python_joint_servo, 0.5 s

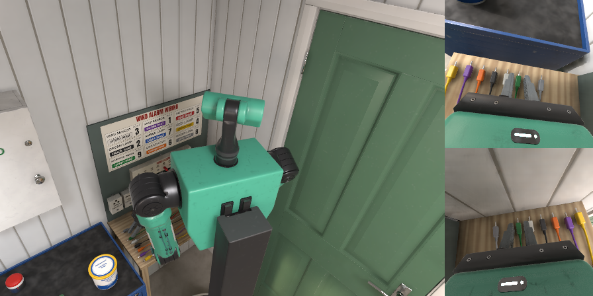R joints 25 -1 -21 51 -35 -78 98, 640 -263 46, 22 -64 -74, -94 -34 2, 22. L joints 4 -9 0 77 -47 -97 113, 438 305 45, -23 63 -74, 94 34 0, 22. Torso joints 931. Base. Camera -586 339 1342, 72 -36 -59, -39 -92 9
right.servo_j([0.435, -0.020, -0.370, 0.893, -0.617, -1.364, 1.712])
right.gripper.move(0.022)
left.servo_j([0.075, -0.150, -0.001, 1.337, -0.827, -1.700, 1.971])
left.gripper.move(0.022)
torso.move(0.931)
base.move(0.000, 0.000, 0.000)

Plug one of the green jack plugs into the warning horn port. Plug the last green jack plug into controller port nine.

right.servo_j([0.467, -0.033, -0.364, 0.798, -0.616, -1.313, 1.751])
left.servo_j([0.089, -0.148, 0.002, 1.274, -0.823, -1.658, 1.998])
